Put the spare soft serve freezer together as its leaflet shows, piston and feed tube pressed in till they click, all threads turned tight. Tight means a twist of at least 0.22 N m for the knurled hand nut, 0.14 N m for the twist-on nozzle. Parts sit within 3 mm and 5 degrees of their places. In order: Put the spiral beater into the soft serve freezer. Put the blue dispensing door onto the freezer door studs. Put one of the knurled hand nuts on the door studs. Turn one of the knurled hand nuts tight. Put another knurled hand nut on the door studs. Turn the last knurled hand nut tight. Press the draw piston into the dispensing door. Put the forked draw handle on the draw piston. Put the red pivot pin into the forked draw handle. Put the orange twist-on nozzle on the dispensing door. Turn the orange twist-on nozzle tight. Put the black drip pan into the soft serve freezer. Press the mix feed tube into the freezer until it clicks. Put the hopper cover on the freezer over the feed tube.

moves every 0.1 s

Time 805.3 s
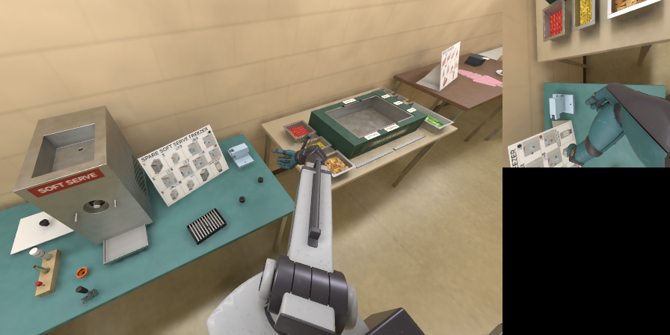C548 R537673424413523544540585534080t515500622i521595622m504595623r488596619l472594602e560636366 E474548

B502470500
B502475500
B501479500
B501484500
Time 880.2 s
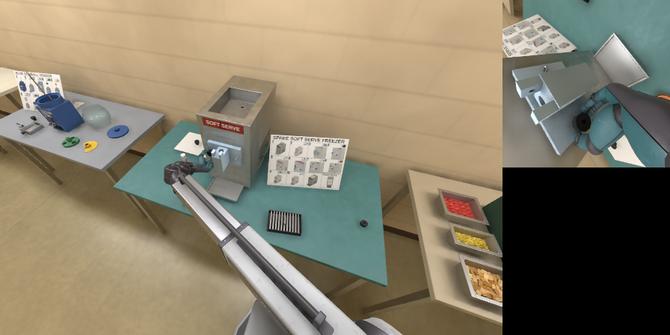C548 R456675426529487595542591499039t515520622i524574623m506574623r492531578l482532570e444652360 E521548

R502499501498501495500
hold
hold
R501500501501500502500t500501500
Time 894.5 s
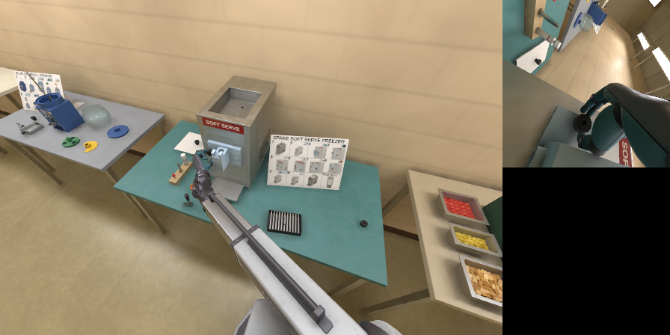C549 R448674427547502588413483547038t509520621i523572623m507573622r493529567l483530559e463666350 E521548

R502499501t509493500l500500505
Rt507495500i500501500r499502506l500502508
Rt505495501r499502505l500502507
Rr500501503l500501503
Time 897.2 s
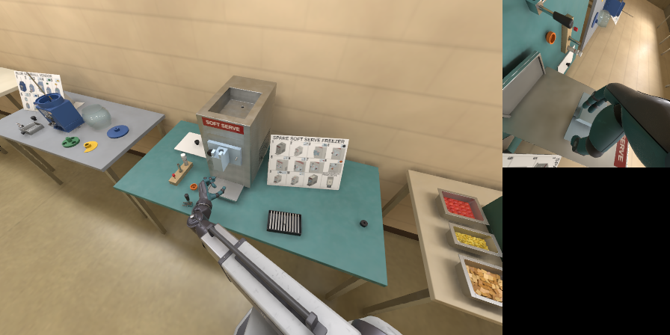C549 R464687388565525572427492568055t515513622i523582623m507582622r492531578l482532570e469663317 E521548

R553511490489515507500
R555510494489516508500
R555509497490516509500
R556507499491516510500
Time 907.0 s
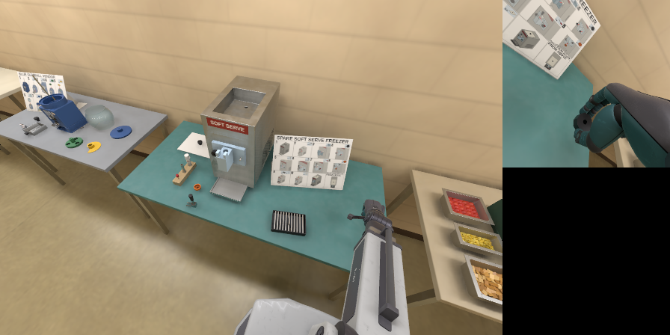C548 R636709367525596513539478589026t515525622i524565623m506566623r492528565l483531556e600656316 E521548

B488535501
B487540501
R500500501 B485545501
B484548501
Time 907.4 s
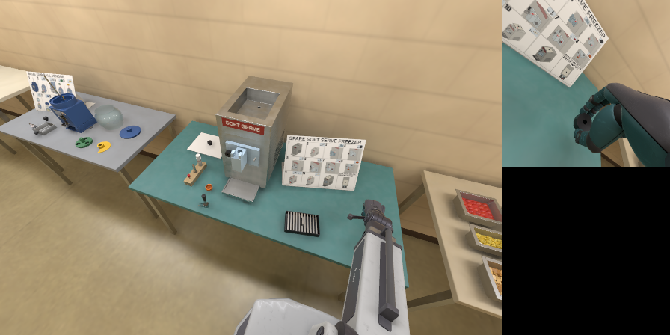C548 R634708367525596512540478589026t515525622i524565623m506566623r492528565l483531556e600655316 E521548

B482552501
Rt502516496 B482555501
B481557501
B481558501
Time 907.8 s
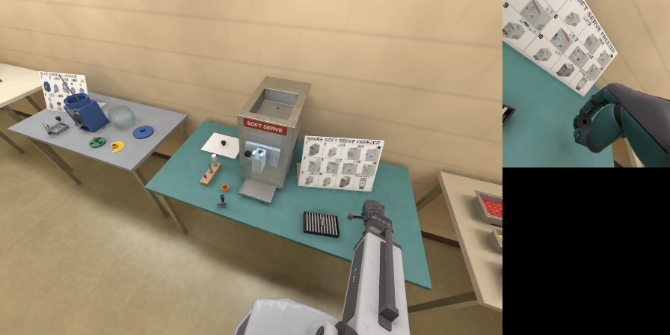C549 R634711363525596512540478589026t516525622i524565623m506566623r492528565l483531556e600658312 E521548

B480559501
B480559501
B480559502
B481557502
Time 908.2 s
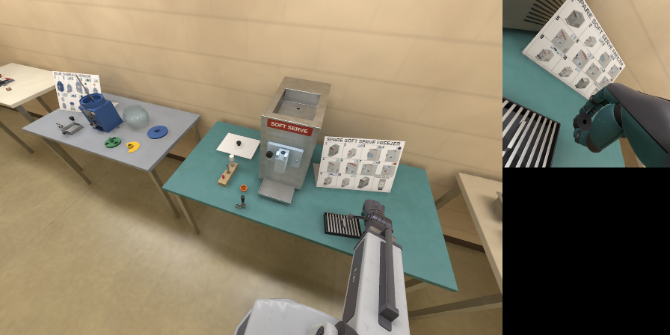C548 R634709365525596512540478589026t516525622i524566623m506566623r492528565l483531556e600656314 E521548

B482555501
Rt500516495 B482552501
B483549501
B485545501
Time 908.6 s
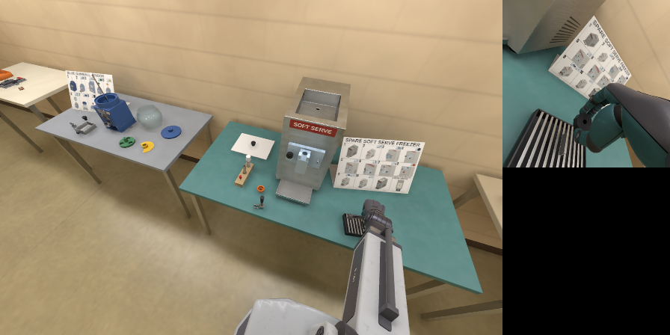C548 R635709367525596513538478590026t516525622i524566623m506566623r492528565l483531556e602657315 E521548

B487541501
B488536501
B490530500
B492525500
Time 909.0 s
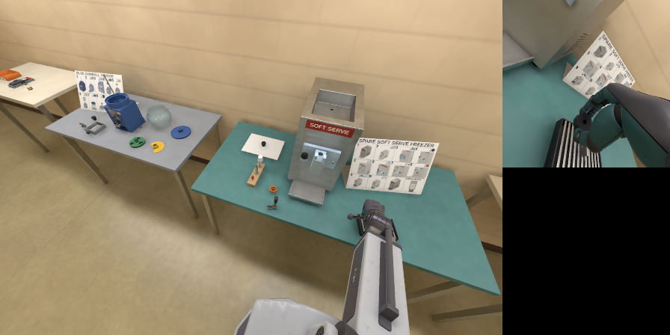C549 R636710364525596512540478589026t516525622i524566623m506566623r492528565l483531556e601658313 E521548

B494519500
B495513500
hold
hold
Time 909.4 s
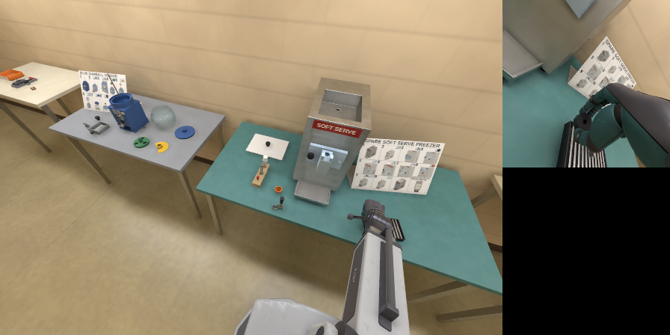C549 R636713364525596513539478590026t516525622i524566623m506566623r492528565l483531556e603660312 E521548

hold
hold
hold
hold
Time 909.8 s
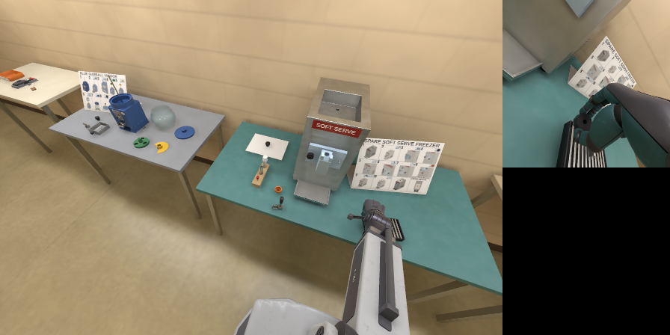C549 R636713364525596513539478590026t516525622i524566623m506566623r492528565l483531556e603660312 E521548

hold
R499494509505498495500
R498488517510496490500
R495484520512495487500t500517495i499492499
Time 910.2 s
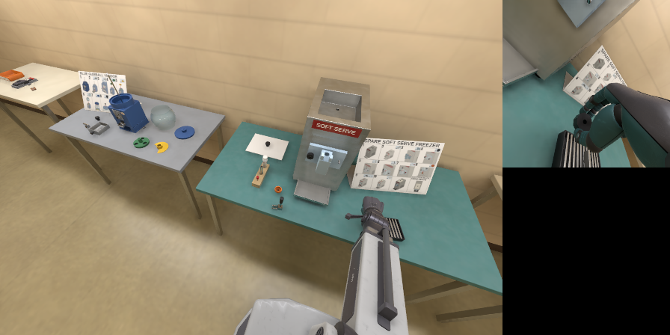C549 R636710367531593520534469589026t516525622i524566623m506566623r492528565l483531556e601661312 E521548

R493483521513495487500t500519494i499491498m500489496
R491482521513495488500t500521493i498489498m500488496
R489481521514494488500t501522492i498489497m499487495
R485480520514493488500
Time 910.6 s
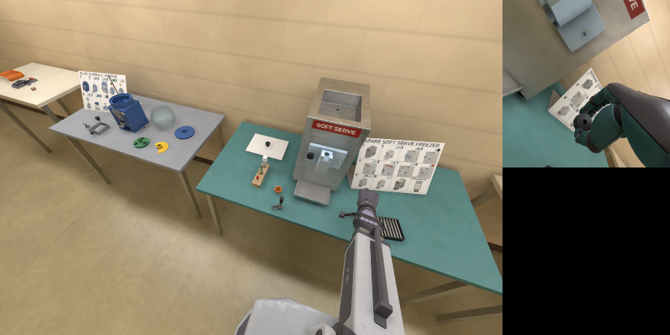C549 R632702376545580539520448583025t515525622i524565623m507566623r492528565l483531556e596664313 E521548

R483481518514493488500
R482480517514493489500
R480479517515492490500
R478480515515492490500
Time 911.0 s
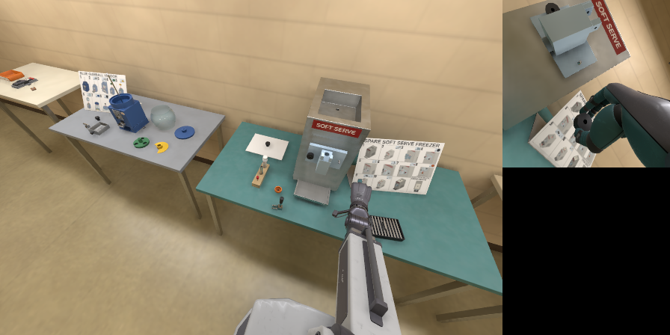C549 R624691385552560561500428570025t515526622i524565623m506566623r492528565l483531556e591667314 E521548

R477481514515492490500
R476481513515491491500
R474482512515491491500
R473483510515491491500
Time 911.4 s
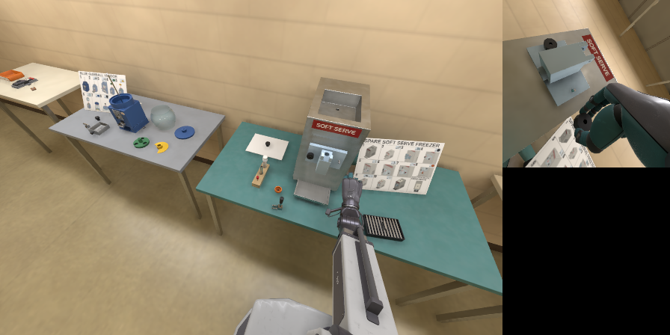C549 R613682390550538578482417552025t515526622i524565623m506566623r492528565l483531556e587672316 E521548

R472484509515490492500
R472486510515490493500
R474489511514490493500
R486493518510493495500
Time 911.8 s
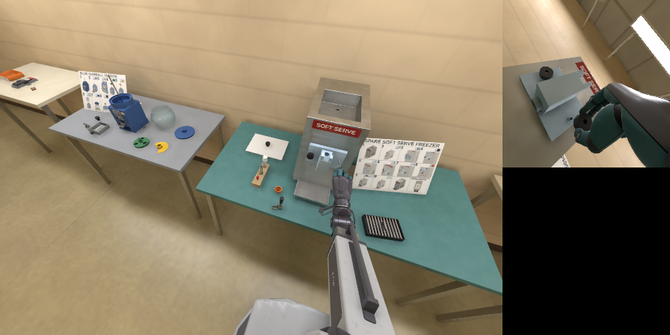C549 R601676395542516590467411531025t515526622i524565623m506566623r492528565l483531556e584677320 E521548

R499496524505496497500
R504499518502498499500t501518495i499491498m500489496
Rt501516495i499492498
Rt501515496m500490496
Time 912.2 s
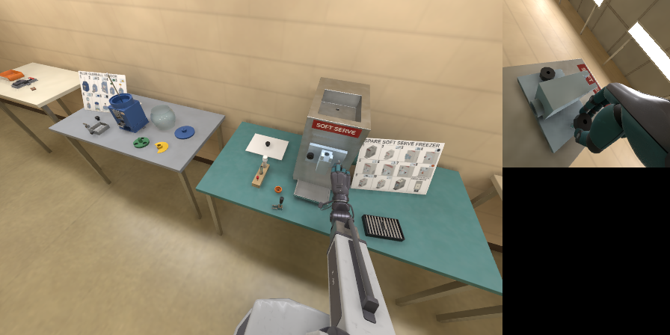C549 R601675401540513591465410528026t515525622i524565623m506566623r492528565l483531556e586679327 E521548

R501500500
hold
hold
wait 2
R502501504501501500500
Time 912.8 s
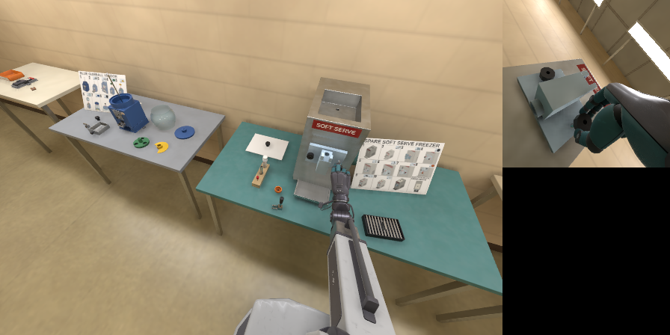C549 R601675401540512591465410527026t515525622i524565623m506566623r492528565l483531556e586679327 E521548

R503502508502501500500
R504502509
R504500507
R503500506
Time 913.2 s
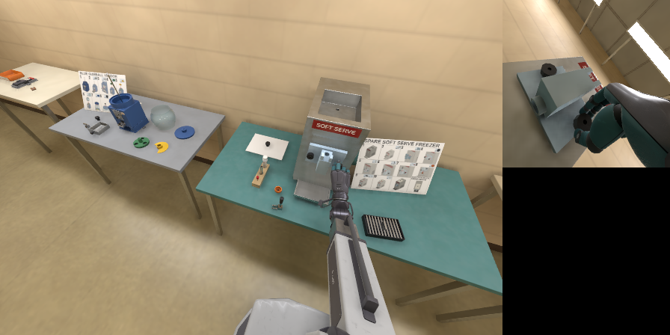C549 R602675404540511591465410526026t515525622i524565623m506566623r492528565l483531556e587680330 E521548

R502500506
R502500505t501518495m500491497
Rt502521494m500491497
Rt502523492i498492498m500490496
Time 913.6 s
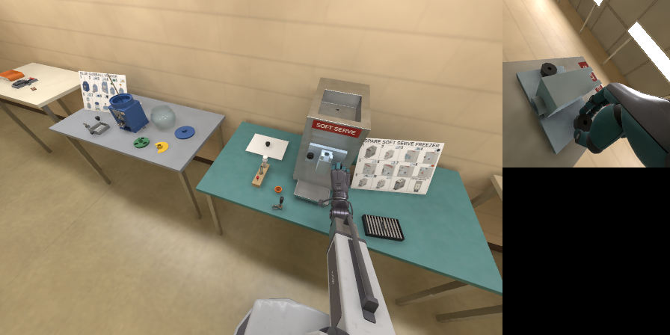C549 R603675405540511591465410526026t515524622i524564622m506565623r492528565l483531556e587680331 E521548

Rt502524492i498491498
Rt502523493
R501500501
R500500499
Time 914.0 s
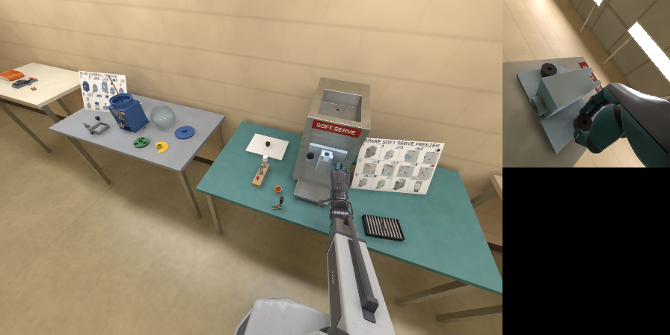C549 R602675404540511591465410526025t516525622i523565623m506565623r492528565l483531556e587680331 E521548

R500500496
R499500494t501516495i499493498m500492497
R499500496
hold
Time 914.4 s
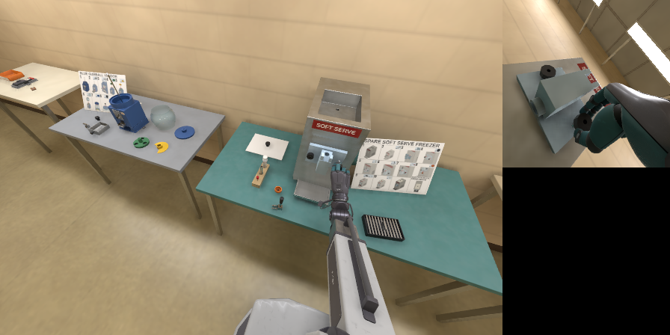C549 R602675402540511591465410526026t516525622i523565623m507566623r492528565l483531556e586680329 E521548

hold
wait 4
R502501503
R503501506501499499500
R504500507
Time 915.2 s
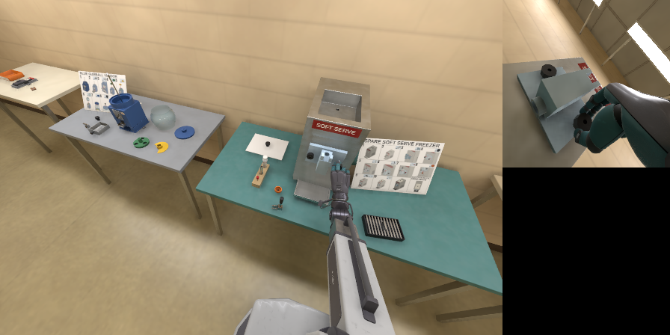C549 R602675403540510591465410526026t516525622i523565623m507566623r492528565l483531556e587681330 E521548

R504500507
hold
hold
hold
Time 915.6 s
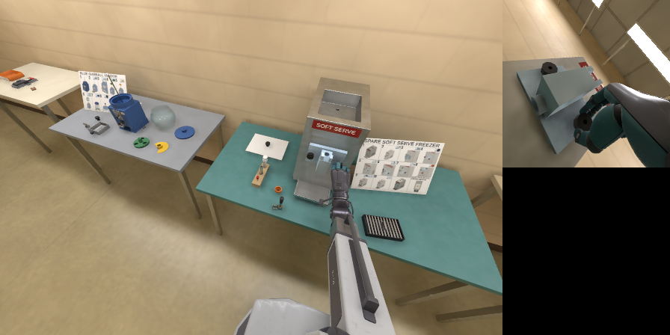C549 R603675405540510591464410525026t516525622i523565623m507566623r492528565l483531556e588681331 E521548

R502500503499500501500
R503500505498501501500
R503500505
R502501504499501501500
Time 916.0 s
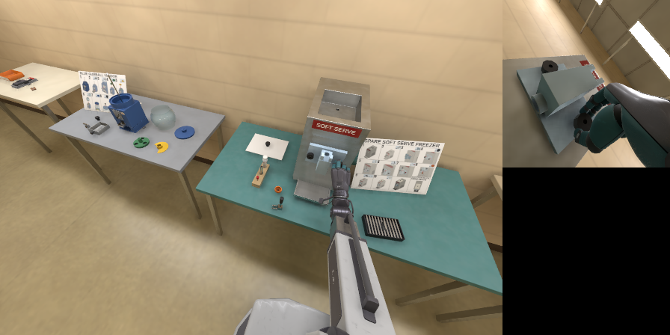C549 R603675406540511591465410527026t516525622i523565623m507566623r492528565l483531556e588680332 E521548

R502501503
R502501502499500501500t500517495i499491498m500490497
R502501502500500502500t500519494i499490498m499489496
R501501501501500504500t501521494i498489498m499488496
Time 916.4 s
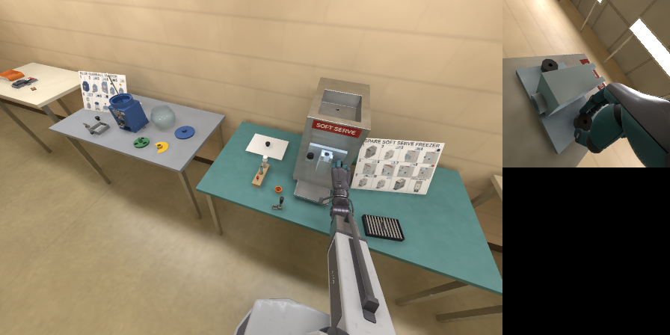C549 R604675407541512591467410527026t515526622i524566623m507567623r492528565l483531556e588680333 E521548

R501501501501500505500t501522493m499487496
R502501501501500505500
R502501501502500506500i499489497
R502501501503500510500
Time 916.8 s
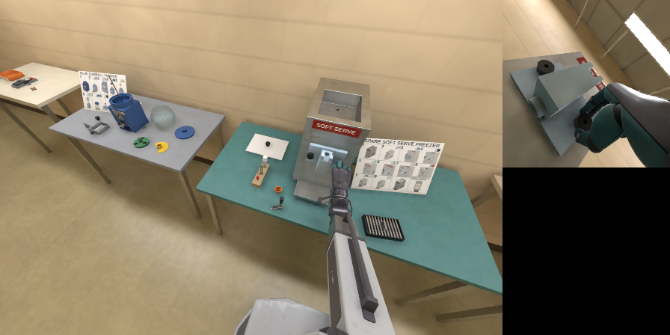C549 R604675407540513591472407525026t515526622i523566623m506567623r492528565l483531556e587681333 E521548

R502501501507500519500
R503502500510501528500
R503502500514501537500
R503502500515500540500
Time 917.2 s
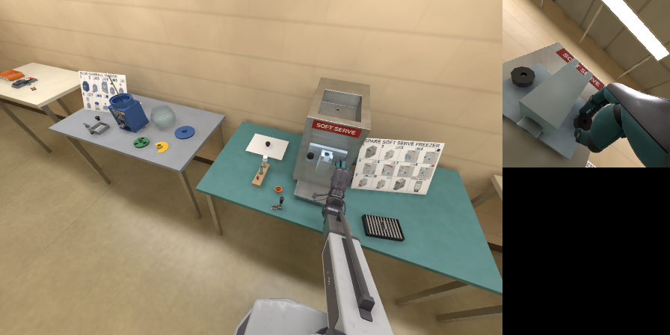C549 R604675407534514593510401511025t515526622i524565623m506567623r492528565l483531556e581683336 E521548

R502503500510500527500
hold
hold
hold
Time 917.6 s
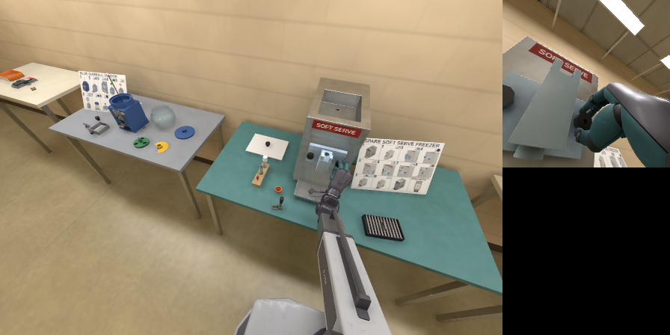C549 R604675407531513594532405502025t515526622i524566623m506567624r492528565l483531556e577683337 E521548

R502502501506500519500
R502502501514500538500
R502503501517500545500
R502503501517500546500
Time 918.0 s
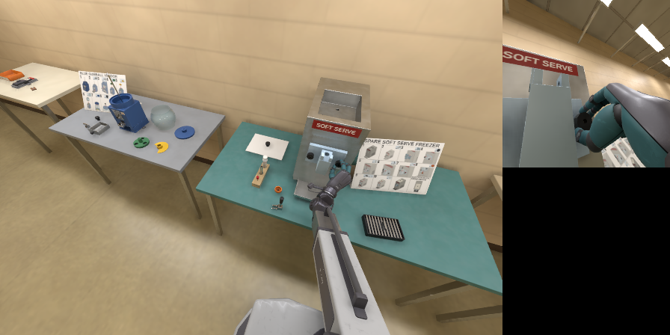C549 R604675407527510596562422491025t515526622i525566623m506567624r492528565l483531556e570681340 E521548

R501503501517500547500t502520493i497487497m500486495
R501503501517500547500
R500503501517500546500
R500502501517500546500
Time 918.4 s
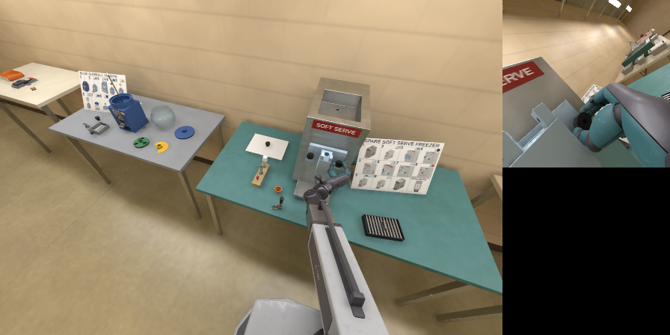C549 R604675407523501597597490477025t517526622i524566623m507567623r492528565l483531556e563671342 E521548

R500502501517499546500
R500502501517499546500
R500502501517500545500
R500501502516500542500t499522492i498488497m499488495
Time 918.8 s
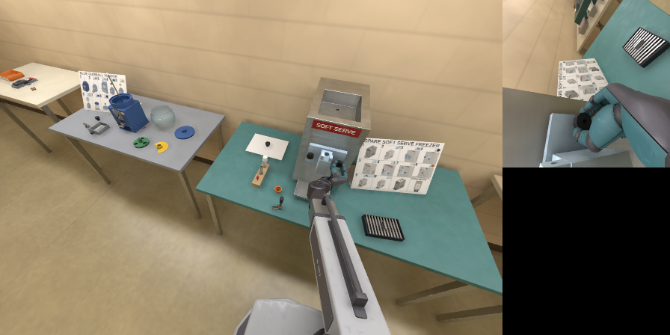C549 R604676407525492596581556483025t517526622i524566623m507566623r492528565l483531556e564659341 E521548

R500501501513499534500
R500502501510499524500t499517495i499491498m500491497
R500502501506499515500t500506499i500497500m500497499r500500499
Rt501500500i500501500m501500500r499500500l499500500
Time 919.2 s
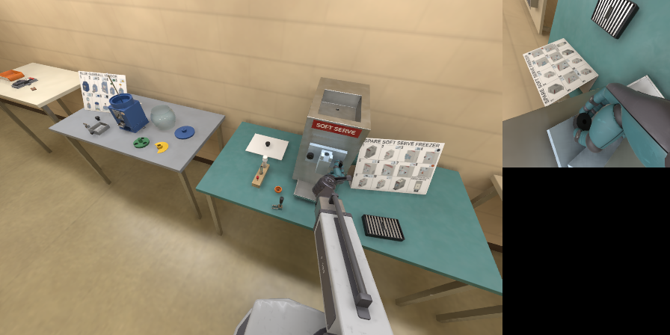C549 R604676407529488595553585495026t517525622i524566623m507566623r492528565l483531556e568653339 E521548

R501501501498499496500t501500500m500501500r499500500l499500500
R501500500495499485500t500500499i499501500r500500499l501500500
R501499499492498473500t500500499i499501500m500501500r501500500l501500500
R501499499489497463500t499498500i500505500m500503500
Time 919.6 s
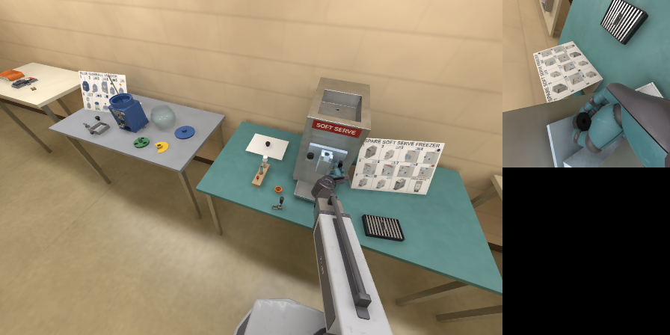C549 R604676407525489596568572491030t518523622i523568624m507568623r492528565l483531556e566656339 E521548

R502500498487496457500t498494500i500511500m500509500r500500503l500500502
R502499497485495454500t497494500i500507499m500507500l500500508
R502498498484496453500t498498500i500502499r499502508l500499509
R502498498483497454500t499502500m500500499r500502507l499501507
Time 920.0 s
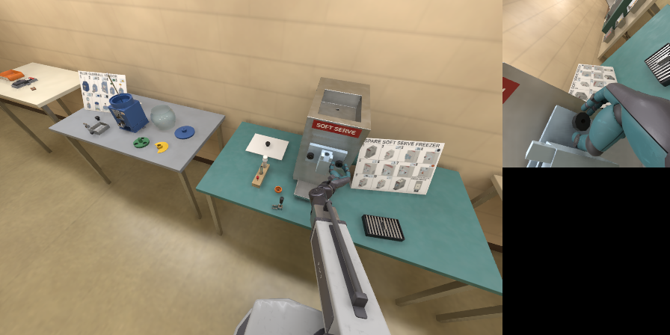C549 R604676406514496599597523488043t516518622i523576624m507575623r492528568l483531560e566666337 E521548

R502498499482498454500r500501505l500501504
R502498499482498454500r500501503l500501502
R500498500483499453500r500501503l500501505
R500498501483500453500l500501505
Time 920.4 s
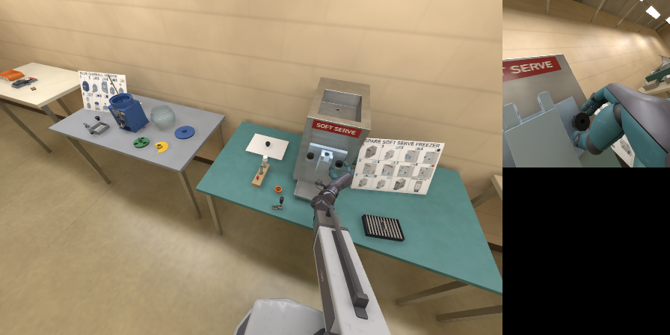C549 R604675405514515598585447495040t515520622i524575623m507575623r492531576l482532567e571674335 E521548

R499499502484501453500r500501502l500501502
R499500503485501453500l500501502
R499501503486501453500l500500501
R500501503487501453500
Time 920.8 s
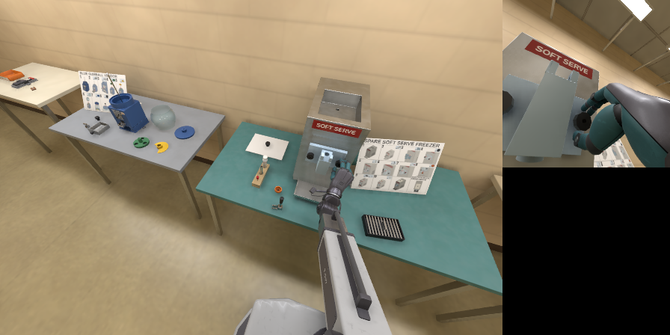C549 R604675406527522594540409509040t515520622i524575623m507575623r492532578l482533570e577679334 E521548

R500501503488500455500
R500501503489499458500
R501501502492499467500
R501500501495499478500
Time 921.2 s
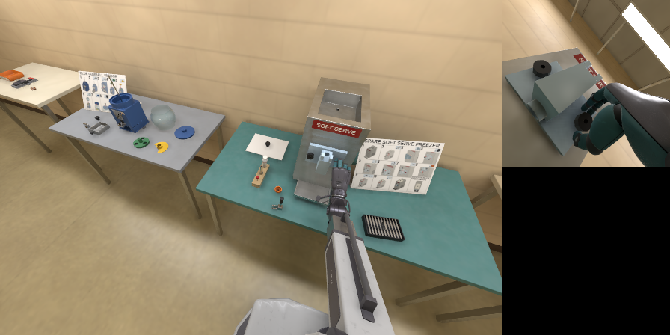C549 R604676407540515590475407526040t515520622i524575623m507575623r492532578l482532570e586680333 E521548

R502500501497499489500
R501500501
hold
hold
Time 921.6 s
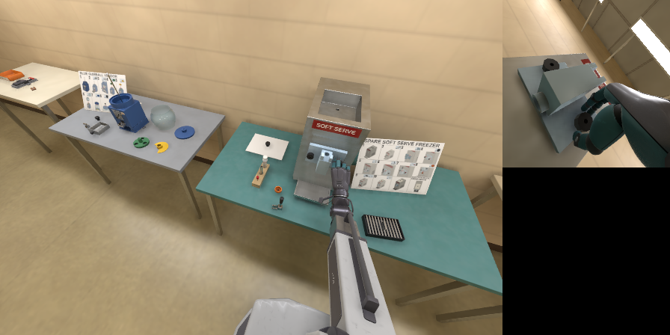C549 R604675407541513590466410528040t515520622i524575623m507575623r492532578l482532570e588680333 E521548

R501500500501500502500t500502500i500499500m500499500
R501500499502500504500t500505500i500495500m500495500
R500500499502500505500t500505500i500492500m500492500
R501500500502500505500t500505500i500495500m500496500
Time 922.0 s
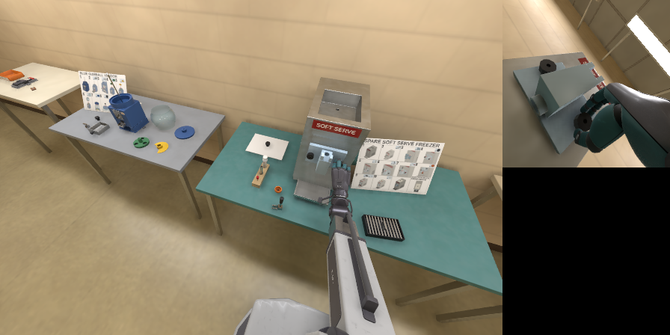C549 R604675407540513591471408526030t515524622i524569623m507570623r492532578l482532570e587680333 E521548

R501500500502500506500t500504500i500495500m499500500
R501500500503500509500t500504499i500498500m499498500
R502500500507500518500t501510497i499495499m499493498r500499496l501500498
R503501500511500528500t502517494i499492498m500491497l501499496
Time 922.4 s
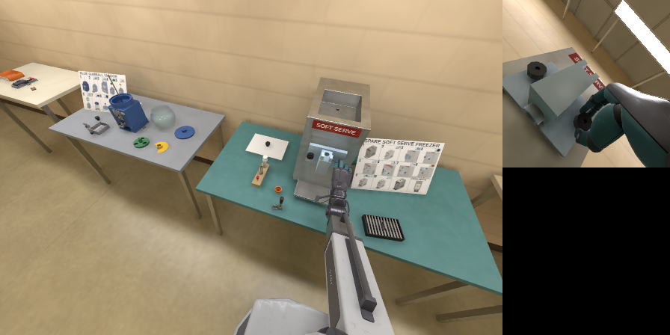C549 R604675407537514592490402519027t515526622i524568623m506568623r492531577l482532569e585682334 E521548

R502501500514500537500t503518494i499491498r500499496l502499496
R502501499516500542500t503515495m500494498r500499496l502499496
R502501499518501545500t503516495m500493498r500499496l502500496
R501501499518501546500r500499496l501499496
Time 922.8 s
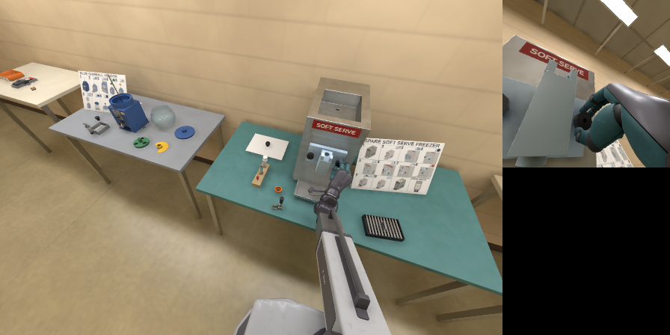C549 R604675406530513595542409499026t515527622i524568623m506568622r492530573l484531564e575683337 E521548

R501501499517501545500i498490498r500499496l501499496
R501501500517500545500r500499496l500500497
R501501500517500546500r500499496l500500498
R501502499517500546500r500499496l500500498
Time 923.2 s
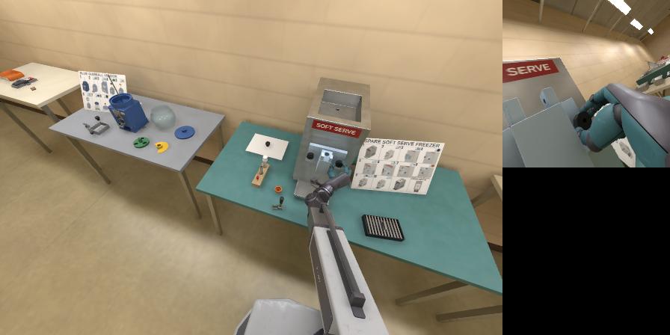C549 R604675407523505597591465480026t515527622i524568623m506568623r492529568l483530559e566676341 E521548

R501502500517500546500r500500496l500501498
R501501500517500545500
R501501500517500545500
R501501500517500545500r500500497
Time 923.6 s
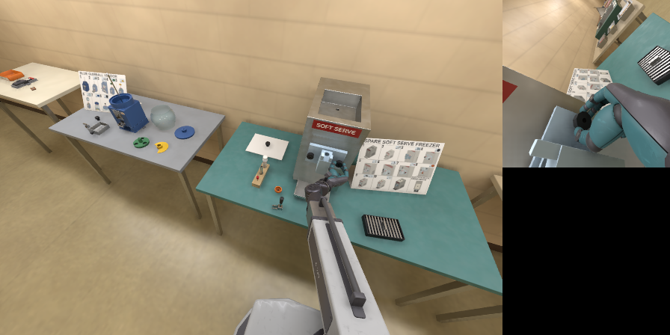C549 R604676407523496597595525479026t516527622i524568623m506567622r492529566l483531557e563665341 E521548

R501501500516500545500
R501502500515500542500
R501502499513500534500
R501502499509499524500t501513496i499493498m500496498
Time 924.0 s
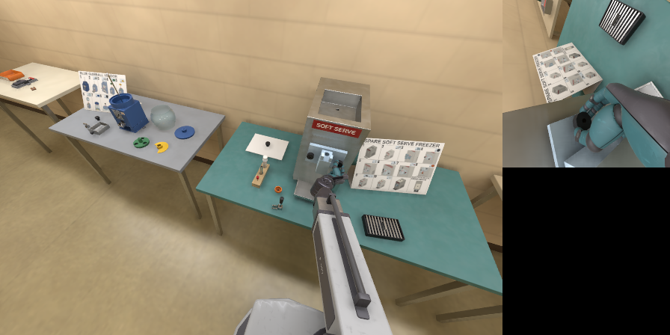C549 R604676407528488595560580492026t516526622i524568623m506567622r492529564l483531557e566654339 E521548

R502502499505499514500t500505499i500498500m500499500r500500499
R502502499502499506500t500501500i500501500m500501500r500500501
R501501499498499496500t501500500m500501500r500500501
R501500499495499485500t501500499i500502500m500502500r500500499
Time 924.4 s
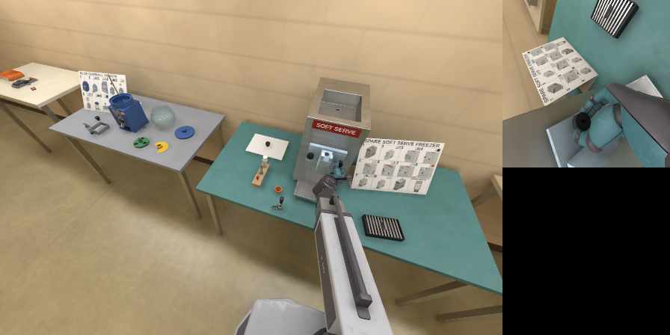C549 R604676406527488595557582494029t516524622i524569623m506568622r493529565l483531557e568653338 E521548

R502500499492498473500i500502500r500500499
R502500498489497464500t499498499i500503500m500504500
R502499498487496457500t499496500i500505500m500505500r500500503l500500503
R502499498485496454500t498496500r499501507l500500504
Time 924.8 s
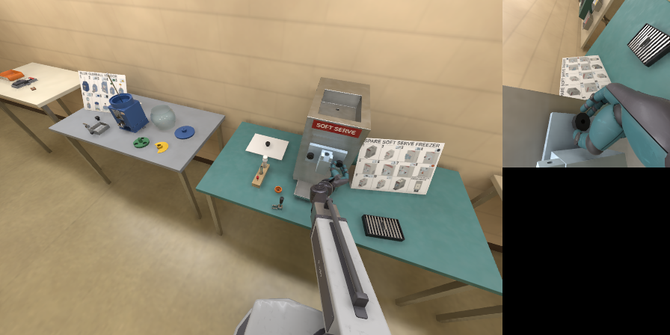C549 R604676406517492598591539488037t516521622i524573623m506573622r493529567l483531558e565661338 E521548

R502499498483496453500t499498500i499502500r499501505l499500509
R502498498483496454500l500500505
R502498499482497453500r500501503l500500506
R501498500482499454500r500501503l500500505
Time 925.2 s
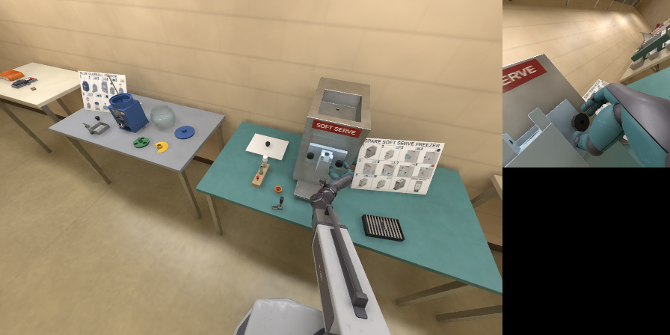C549 R604675405512509599595471491039t515520622i524574623m506574622r492530573l482531566e568670336 E521548

R500498501483500454500r500501503
R500498501483500453500r499501503l500501502
R500500502483501453500t500501500r499501503l500501502
R499500502485501453500
